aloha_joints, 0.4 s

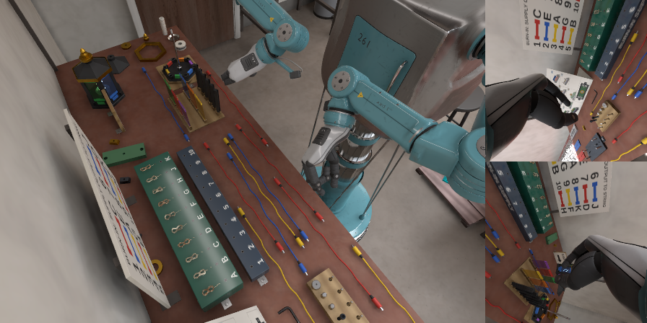R joints 89 32 -100 124 41 -115 74, 421 -210 282, 0 -61 -79, 100 -1 0, 10, tips 15 29 125, 15 64 125, 6 44 74. L joints 88 32 -100 124 41 -115 73, 423 206 282, 0 62 -79, -100 0 0, 10, tips 16 -29 125, 15 -64 126, 6 -44 75. Torso joints 461. Base. Camera 753 401 890, -28 -48 -83, -85 52 -2
[1.542, 0.550, -1.744, 2.156, 0.716, -2.012, 1.277, 0.10, 0.016, -0.029, 0.125, 0.015, -0.064, 0.126, 0.006, -0.044, 0.075, 1.548, 0.566, -1.749, 2.166, 0.723, -2.006, 1.288, 0.10, 0.015, 0.029, 0.125, 0.015, 0.064, 0.125, 0.006, 0.044, 0.074, 0.461, 0.000, 0.000, 0.000]

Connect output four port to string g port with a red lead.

[1.572, 0.548, -1.775, 2.174, 0.726, -2.008, 1.312, 0.10, 0.015, -0.029, 0.125, 0.016, -0.065, 0.125, 0.006, -0.044, 0.075, 1.581, 0.563, -1.782, 2.187, 0.735, -2.003, 1.327, 0.10, 0.015, 0.029, 0.125, 0.014, 0.064, 0.125, 0.006, 0.044, 0.074, 0.420, 0.000, 0.000, 0.000]
